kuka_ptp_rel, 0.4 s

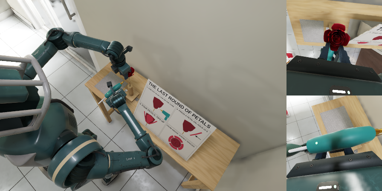R joints 46 34 -66 121 -130 66 -7, 394 9 139, 26 57 -78, 96 -19 19, 44. L joints 96 12 -87 85 -89 93 64, 479 -9 274, 9 -2 -100, -16 -99 1, 30. Torso joints 446. Base. Camera 141 -444 1062, 35 31 -89, 65 -76 -1

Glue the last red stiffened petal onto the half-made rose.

R: PTP_REL {A1 3.11, A2 -0.01, A3 1.94, A4 -0.35, A5 4.58, A6 2.02, A7 -1.25}
R: GRIP(43.0)
L: GRIP(29.7)
